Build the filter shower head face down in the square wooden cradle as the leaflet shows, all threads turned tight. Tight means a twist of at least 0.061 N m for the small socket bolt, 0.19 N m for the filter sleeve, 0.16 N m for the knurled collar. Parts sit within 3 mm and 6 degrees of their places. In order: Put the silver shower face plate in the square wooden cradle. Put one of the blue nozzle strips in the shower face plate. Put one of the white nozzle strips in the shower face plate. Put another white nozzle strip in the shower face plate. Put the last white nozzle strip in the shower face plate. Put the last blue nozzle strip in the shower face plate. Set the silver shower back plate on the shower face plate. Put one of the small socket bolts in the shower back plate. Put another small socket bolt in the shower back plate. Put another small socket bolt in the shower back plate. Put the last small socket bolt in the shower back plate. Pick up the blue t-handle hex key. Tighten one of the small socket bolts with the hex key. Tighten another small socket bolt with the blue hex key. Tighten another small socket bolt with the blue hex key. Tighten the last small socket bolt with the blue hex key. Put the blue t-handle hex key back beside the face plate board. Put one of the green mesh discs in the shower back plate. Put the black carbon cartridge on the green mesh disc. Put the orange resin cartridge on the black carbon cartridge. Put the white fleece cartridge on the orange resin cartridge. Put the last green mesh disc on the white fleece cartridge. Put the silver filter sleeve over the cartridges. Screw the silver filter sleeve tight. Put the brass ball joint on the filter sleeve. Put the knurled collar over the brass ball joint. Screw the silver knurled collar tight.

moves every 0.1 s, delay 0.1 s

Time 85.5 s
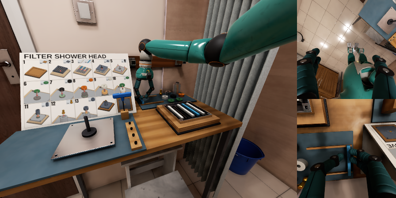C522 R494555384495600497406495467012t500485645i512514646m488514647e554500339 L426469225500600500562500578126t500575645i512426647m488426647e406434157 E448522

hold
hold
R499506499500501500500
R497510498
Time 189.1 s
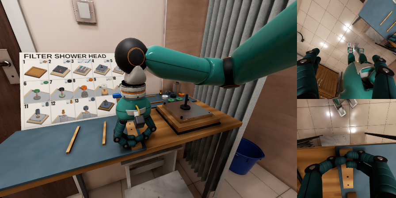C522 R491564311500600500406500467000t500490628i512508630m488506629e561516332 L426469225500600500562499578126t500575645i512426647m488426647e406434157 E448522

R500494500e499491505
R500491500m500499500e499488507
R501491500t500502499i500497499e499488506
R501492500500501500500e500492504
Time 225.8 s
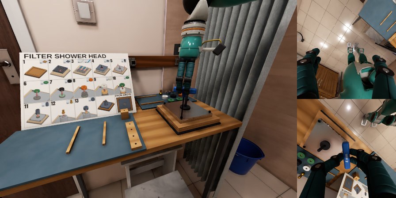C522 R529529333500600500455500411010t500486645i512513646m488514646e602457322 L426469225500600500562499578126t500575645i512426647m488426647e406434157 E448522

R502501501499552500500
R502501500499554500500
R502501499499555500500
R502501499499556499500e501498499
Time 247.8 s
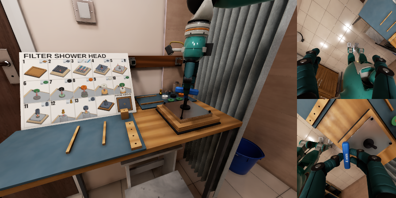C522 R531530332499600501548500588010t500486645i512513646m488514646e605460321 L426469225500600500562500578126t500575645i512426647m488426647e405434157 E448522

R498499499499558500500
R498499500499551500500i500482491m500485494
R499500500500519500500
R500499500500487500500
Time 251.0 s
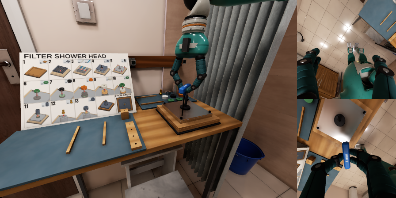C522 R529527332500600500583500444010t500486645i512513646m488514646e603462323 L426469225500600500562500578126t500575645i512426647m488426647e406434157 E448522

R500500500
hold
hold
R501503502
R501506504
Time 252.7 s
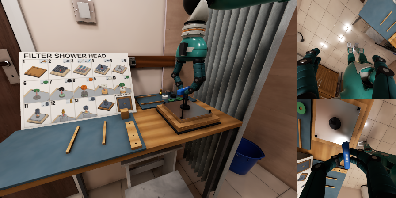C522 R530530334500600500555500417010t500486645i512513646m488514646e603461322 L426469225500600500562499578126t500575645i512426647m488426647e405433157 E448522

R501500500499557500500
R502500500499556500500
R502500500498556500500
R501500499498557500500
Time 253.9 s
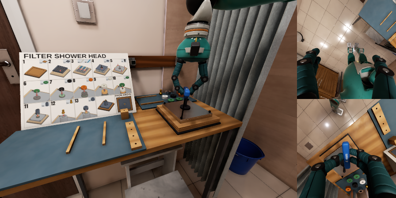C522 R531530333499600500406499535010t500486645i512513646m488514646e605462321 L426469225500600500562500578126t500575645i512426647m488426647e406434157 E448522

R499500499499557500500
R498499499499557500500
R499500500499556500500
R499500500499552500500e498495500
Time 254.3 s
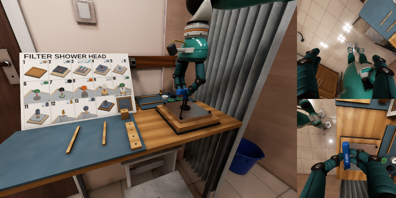C522 R530530332499600501463499593010t500486645i512513646m488514646e605461321 L426470225500600500562500578126t500575645i512426647m488426647e406434157 E448522

R499500500499533500500
R500500500499513500500
hold
hold
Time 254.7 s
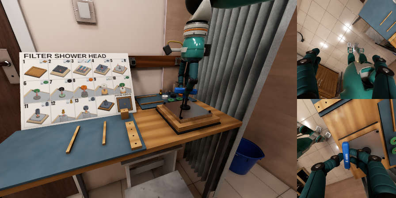C522 R530530332499600500503500600010t500486645i512513646m488514646e604460321 L426469225500600500562499578126t500575645i512426647m488426647e406434157 E448522

R499500500500519500500
R499500500500538500500
R499500500499546500500
R499500500499547500500
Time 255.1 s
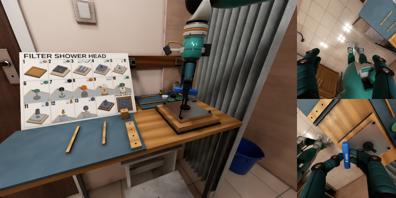C522 R530530332499600501538499593010t500486645i512513646m488514646e604460322 L426469225500600500562499578126t500575645i512426647m488426647e406434157 E448522

R499500501499547500500
R499500501499544500500
R499500501499528500500
hold
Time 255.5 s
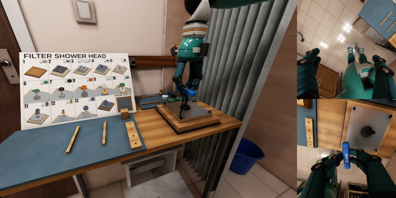C522 R530530333500600501586500551010t500486645i512513646m488514646e603460322 L426469225500600500562500578126t500575645i512426647m488426647e405434157 E448522

hold
hold
R500497499
R500494499
R500494500
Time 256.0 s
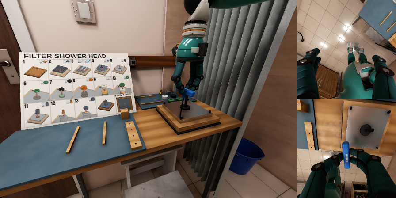C522 R530530333500600501588500548010t500486645i512513646m488514646e603460322 L426469225500600500562500578126t500575645i512426647m488426647e405434157 E448522

R501495500500497499500
R501497501500478500500e500497499
R502498501501458500500
R502499501501448500500
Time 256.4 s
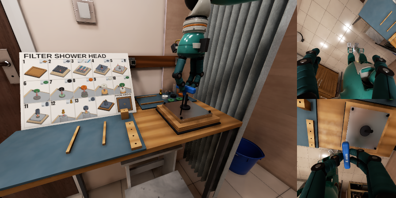C522 R530527333500600500581500559010t500486645i512513646m488514646e604460322 L426469225500600500562500578126t500575645i512426647m488426647e406434157 E448522

R502500501501446500500
R502500502500446500500
R502500502500446500500i500483493e501500499
R501500502501445500500
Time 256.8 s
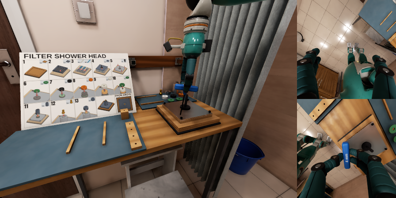C522 R531527333500600500516500599010t500486645i512513646m488514646e604461321 L426469225500600500562500578126t500575645i512426647m488426647e406434157 E448522

R500500502501445500500
R499500502501446500500
R499500502501446500500
R499500501500446500500e499498501
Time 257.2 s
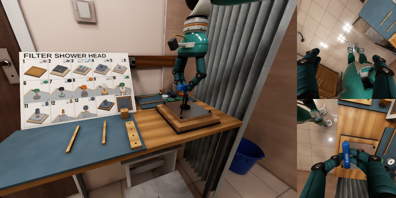C522 R531527334500600500440500580010t500486645i512513646m488514646e604461322 L426469225500600500562499578126t500575645i512426647m488426647e405433157 E448522

R499500501500446500500
R498500501501446500500
R498500501501445501500
R498500500501445500500e498498501
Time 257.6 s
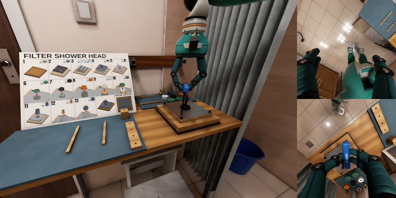C522 R530527335501600500401501512010t500486645i512513646m488514646e603461322 L426469225500600500562499578126t500575645i512426647m488426647e405434157 E448522

R498500499501446500500
R498500498500446500500
R498500498500445500500
R499500499501445500500e500497500
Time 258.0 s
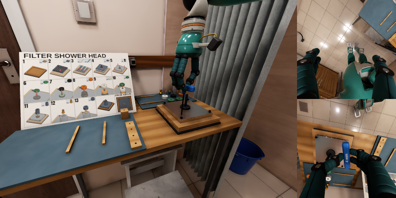C522 R529527334501600500423500437010t500486645i512513646m488514646e603460323 L426469225500600500562500578126t500575645i512426647m488426647e405433157 E448522

R499500498501446501500
R499500497501446500500
R500500497501446500500
R500500498500446500500
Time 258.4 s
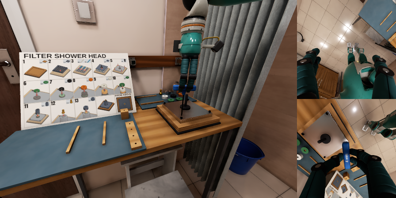C522 R529527334500600500492500400010t500486645i512513646m488514646e602460323 L426469225500600500562499578126t500575645i512426647m488426647e405434157 E448522

R501500498500446500500
R501500498501446501500e503501498
R501500497501449501500
R501500498500468500500
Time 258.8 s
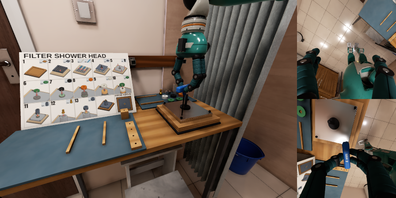C522 R529527333500600500566500425010t500486645i512513646m488514646e603461323 L426469225500600500562500578126t500575645i512426647m488426647e405434157 E448522

R500499500500488500500
hold
hold
R500503501
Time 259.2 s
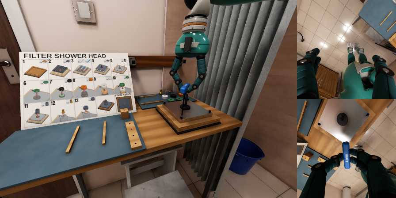C522 R529527332500600500585500447010t500486645i512513646m488514646e603462322 L426469225500600500562500578126t500575645i512426647m488426647e405433157 E448522

R500506501
R500507501
R500505500
hold
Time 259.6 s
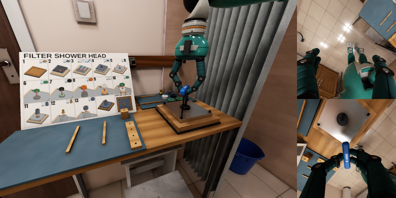C522 R529529333500600500585500447010t500486645i512513646m488514646e603461323 L426469225500600500562500578126t500575645i512426647m488426647e405433157 E448522

R500501500
hold
hold
R500500501500523500500
R499500502499546500500
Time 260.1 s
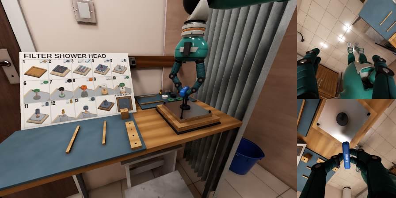C522 R529530333500600500585500447010t500486645i512513646m488514646e603461323 L426469225500600500562499578126t500575645i512426647m488426647e405434157 E448522

R499501502499556500500
R500501502499556499500
R501500502499557499500e499496500
R501500502499557500500
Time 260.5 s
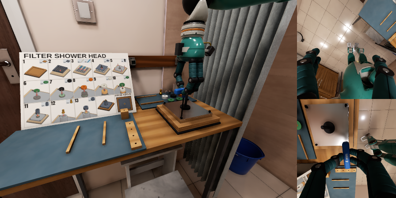C522 R529530333500600500527500404010t500486645i512513646m488514646e603461323 L426469225500600500562499578126t500575645i512426647m488426647e405434157 E448522

R501500502499557500500
R502500502499557500500
R502500501499557499500
R502500500499556499500e500498499
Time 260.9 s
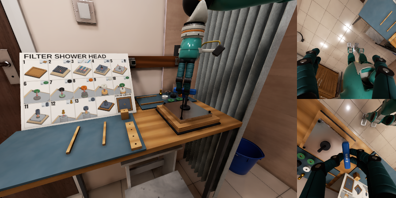C522 R530530334500600500446500416010t500486645i512513646m488514646e603462323 L426470225500600500562500578126t500575645i512426647m488426647e406434157 E448522

R502500500499556500500
R502500500499557500500
R502500500499557500500
R502500499499557499500e501498499
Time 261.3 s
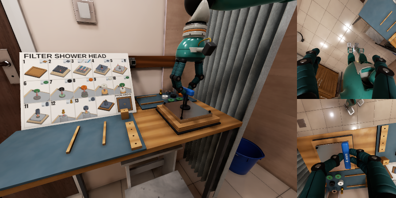C522 R531530334500600500401500484010t500486645i512513646m488514646e604462322 L426469225500600500562499578126t500575645i512426647m488426647e406434157 E448522

R502500499499557499500
R501500498499557499500
R501501498499557500500i500485493m500482493
R501500498499558500500e500499499
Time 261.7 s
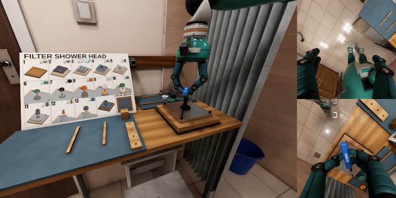C522 R531530334500600500422500562010t500486645i512512646m488516646e605462322 L426469225500600500562499578126t500575645i512426647m488426647e406434157 E448522

R501500498499558500500
R501501498499554500500
R501501499499535500500i500487494m500479491
hold
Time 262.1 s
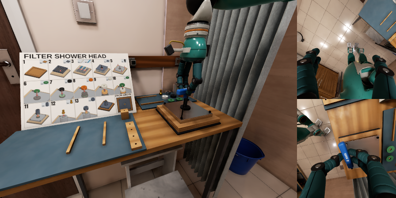C522 R531530333500600501491499600011t500486645i512511645m488518647e605462321 L426469225500600500562499578126t500575645i512426647m488426647e406434157 E448522

hold
R501500499500502500500
hold
hold
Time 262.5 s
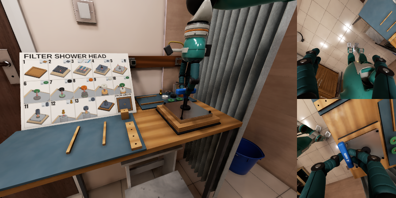C522 R531530333500600501502499600011t500486645i512511645m488519647e605462321 L426469225500600500562499578126t500575645i512426647m488426647e406434157 E448522

R501501501500491500500i500488495m500477491
R501501501500480500500
R501500501500476500500
R500500501500475500500e499497500
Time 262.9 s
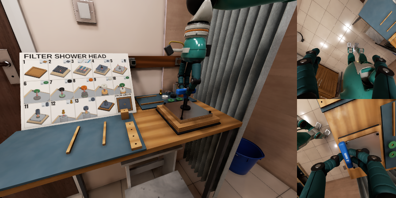C522 R531530333500600501487499599011t500486645i512511646m488517647e605462321 L426469225500600500562499578126t500575645i512426647m488426647e406434157 E448522

R500500501500475500500
R500500501500476500500
R500500501500485500500
hold
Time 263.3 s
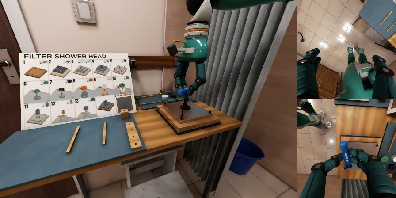C522 R531530333500600500452500588010t500486645i512512646m488516647e605462321 L426469225500600500562499578126t500575645i512426647m488426647e406434157 E448522

R500497500
R500494500
R501492500
R504493501500499500500
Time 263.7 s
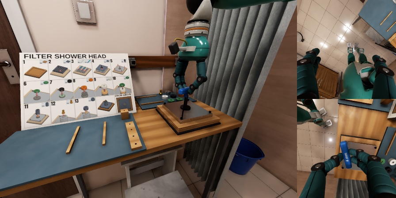C522 R531529333500600500448500586010t500486645i512512646m488516647e605462321 L426469225500600500562500578126t500575645i512426647m488426647e406434157 E448522

R510495504501491500500
R519497508501482500500
R529498511500477500500
R537498514500477500500e524520478
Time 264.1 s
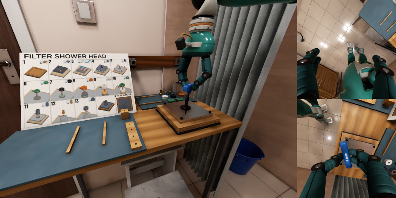C522 R536526335500600500438499578010t500486645i512512646m488516647e609466318 L426469225500600500562499578126t500575645i512426647m488426647e406434157 E448522

R541498516501477499500e525518475
R542497516501477499500e521517476
R536498514501477500500e518514478
R529500511501477500500
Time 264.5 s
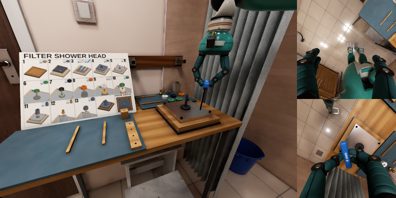C522 R553525341500600500415500553010t500486645i512512646m488516647e620474308 L426469225500600500562499578126t500575645i512426647m488426647e405434157 E448522

R519502508501477499500
R511504505501478499500
R504503502500486499500
R501501500
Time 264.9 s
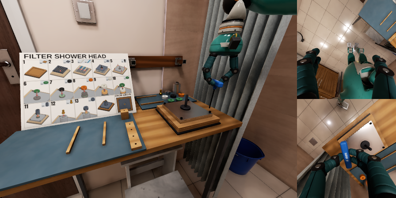C522 R562526345500600500402500522010t500486645i512512646m488516647e624478303 L426469225500600500562499578126t500575645i512426647m488426647e406434157 E448522

hold
hold
R500500500501480500500
R500500500501460500500
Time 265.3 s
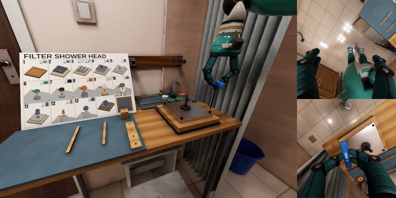C522 R562526345500600500402500517010t500486645i512512646m488516647e623478303 L426469225500600500562499578126t500575645i512426647m488426647e406434157 E448522

R500500499501453500500
R500500499501452500500
R500501500501451500500e501499499
R500501500501452500500
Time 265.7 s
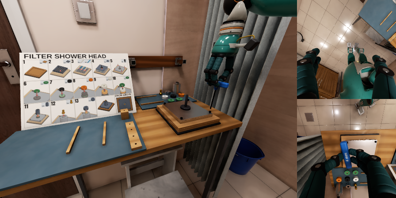C522 R562526345500600500411500455010t500486645i512512646m488516647e624479303 L426469225500600500562500578126t500575645i512426647m488426647e406434157 E448522

R500500500501452500500
R500500500501455500500
R500500500501472500500
R500500500500490499500
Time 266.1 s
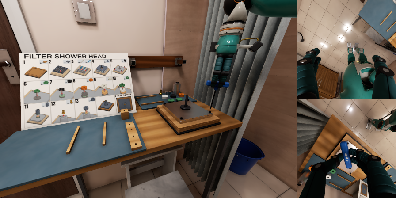C522 R562527345500600500460500408010t500486645i512512646m488516647e624480303 L426470225500600500562500578126t500575645i512426647m488426647e406434157 E448522

Ri500488495m500479490
R500500500500500500500
hold
hold
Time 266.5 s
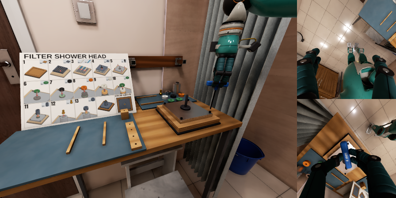C522 R562527345500600500469500405010t500486645i512512646m488515647e624480303 L426470225500600500562500578126t500575645i512426647m488426647e406434157 E448522

R499501499
R499502497
R498503496
R499503497
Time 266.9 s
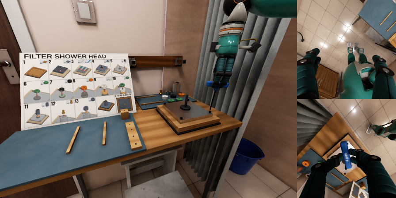C522 R562527344500600500469500405010t500486645i512512646m488515646e624480303 L426469225500600500562500578126t500575645i512426647m488426647e406434157 E448522

hold
R500500499
hold
hold
R500501500
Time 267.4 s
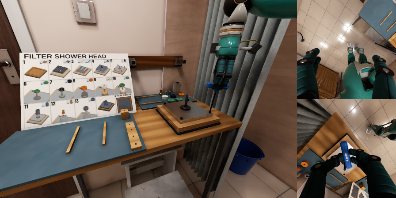C522 R562528343500600500469500405010t500486645i512512646m488515646e624480302 L426469225500600500562500578126t500575645i512426647m488426647e406434157 E448522

hold
R500503500
R500504500
hold
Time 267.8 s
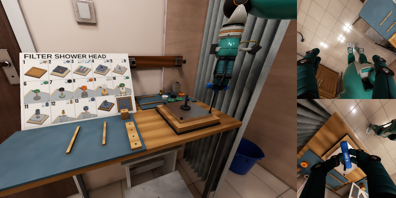C522 R562529343500600500469500405010t500486645i512512646m488515646e624480302 L426469225500600500562499578126t500575645i512426647m488426647e406434157 E448522

hold
hold
R500502500499517500500
R500502500499535500500e500497500
R500502500499542500500i500489496
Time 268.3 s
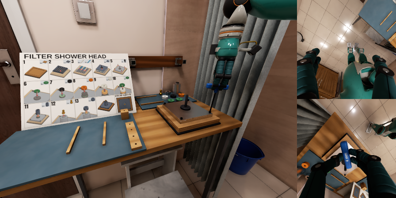C522 R562529343500600500461500408010t500486645i512512646m488515646e624480302 L426470225500600500562499578126t500575645i512426647m488426647e406434157 E448522

R500502500499543500500
R500500501499543500500
R500500501499542500500
R500500501499542500500
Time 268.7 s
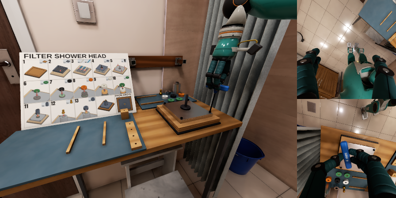C522 R562529344500600500414500449010t500486645i512512646m488515646e624479303 L426469225500600500562499578126t500575645i512426647m488426647e406434157 E448522

R500500501500540500500
R500500500500525500500
hold
hold
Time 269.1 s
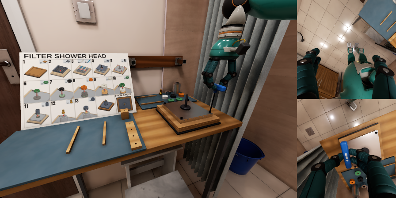C522 R562529344501600500400501499010t500486645i512512646m488515646e624480303 L426469225500600500562499578126t500575645i512426647m488426647e406434157 E448522

R500500500500500500500
hold
R500500500500504500500
R500500501500523500500e500496500
R500500501499544500500
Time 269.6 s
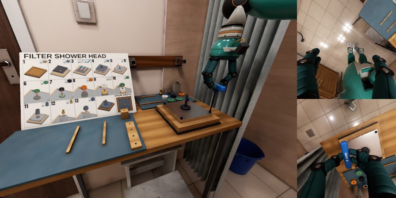C522 R562529344501600500400501502010t500486645i512512646m488515646e624480303 L426469225500600500562499578126t500575645i512426647m488426647e406434157 E448522

R500500501499555500500
R500500501499557500500
R501501500499557500500
R501501500500557500500
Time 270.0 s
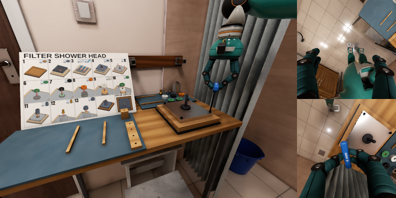C522 R562529344501600499427501568010t500486645i512512646m488515646e623479303 L426469225500600500562499578126t500575645i512426647m488426647e405433157 E448522

R501500500500556500500e502498498
R501500500499556501500
R501501500499557501500
R500501500499557500500
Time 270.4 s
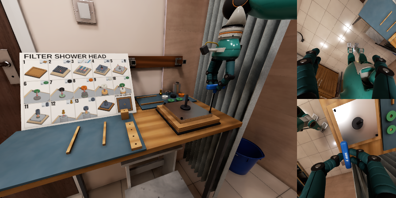C522 R562529344500600500502500600010t500486645i512512646m488515646e624479302 L426469225500600501562499578126t500575645i512426647m488426647e406434157 E448522

R500500500499557500500
R500500500499557500500e499497500
R500501499499557500500
R500501499499556500500
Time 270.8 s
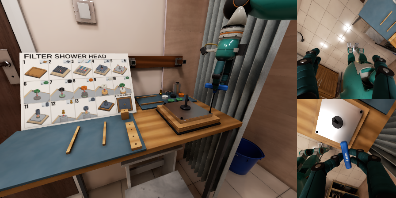C522 R562529344500600500576500565010t500486645i512512646m488515646e624479302 L426469225500600500562499578126t500575645i512426647m488426647e406434157 E448522

R500500499499557500500
R500501499499551500500
R500501500499519500500
R500500500500487500500
